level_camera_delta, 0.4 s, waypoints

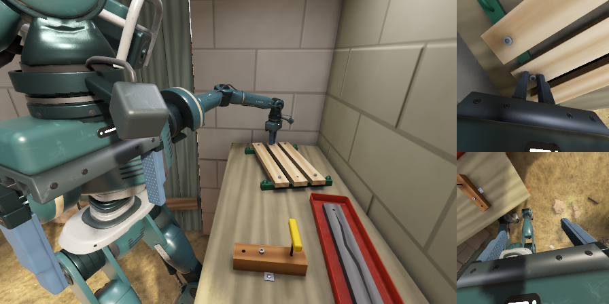R -116 161 171, 0 100 0, -42 0 -91, 110. L 242 440 1110, -2 100 1, -60 0 -80, 19. Base. Camera 1322, 0 41 91, 100 0 0

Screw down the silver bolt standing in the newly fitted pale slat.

R500500500 L500499500501426499481 B500500500
